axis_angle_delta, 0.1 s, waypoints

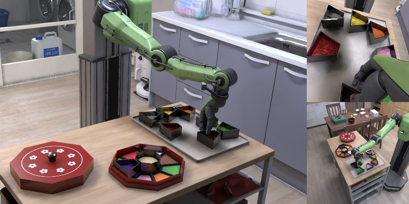R 636 -166 44, 27 -36 -90, -76 49 -42, 17, tips 15 31 125, 24 63 125, 7 62 126, -10 40 66. Base. Camera 1456 -1425 788, -60 69 -39, 74 67 5

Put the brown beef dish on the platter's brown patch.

position: 0.0 0.0 0.0; rotation: 0.74 -0.67 -0.05 0.1; gripper: 0.6; thumb: 0.0 0.5 0.0; index: 0.0 -0.4 0.0; middle: 0.0 -0.5 0.0; ring: 0.0 0.0 0.0
base: 0.0 0.0 0.0
